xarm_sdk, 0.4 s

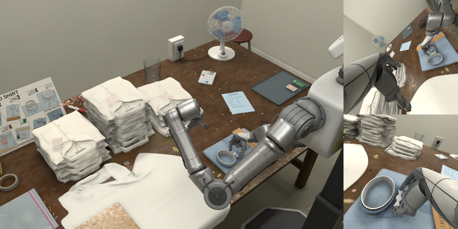R 399 132 47, 3 34 -94, 99 -11 -1, 34, tips 12 12 134, 16 77 135, 7 47 76, -10 44 68. L 447 399 342, 23 7 -97, -39 92 -3, 104, tips 9 10 133, 25 -112 135, 6 -113 135, -11 -113 131. Base. Camera -369 1155 1373, 60 -47 -65, -61 -79 0
right.set_servo_cartesian([399.0, 132.4, 46.7, -179.3, -19.8, 83.7])
right.set_gripper_position(276)
right.move_thumb(12.2, 12.0, 134.1)
right.move_index(16.1, 76.9, 135.3)
right.move_middle(7.2, 46.9, 76.3)
right.move_ring(-10.5, 43.7, 67.6)
left.set_servo_cartesian([447.3, 399.3, 342.0, -178.2, 13.8, -156.3])
left.set_gripper_position(850)
left.move_thumb(8.8, 10.1, 132.7)
left.move_index(24.6, -112.0, 134.6)
left.move_middle(6.2, -112.7, 135.3)
left.move_ring(-10.9, -112.9, 131.3)
base.move(0.0, 0.0, 0.0)

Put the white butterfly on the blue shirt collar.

right.set_servo_cartesian([398.4, 132.8, 41.4, -179.5, -19.7, 84.2])
right.set_gripper_position(269)
right.move_thumb(12.2, 12.0, 134.0)
right.move_index(16.1, 76.6, 134.8)
right.move_middle(7.1, 46.8, 77.1)
right.move_ring(-10.5, 43.7, 68.4)
left.set_servo_cartesian([447.3, 399.5, 341.9, -178.2, 13.8, -156.3])
left.move_thumb(8.8, 10.0, 133.0)
left.move_index(25.0, -112.2, 134.6)
left.move_middle(6.1, -112.9, 135.3)
left.move_ring(-10.9, -112.5, 131.2)
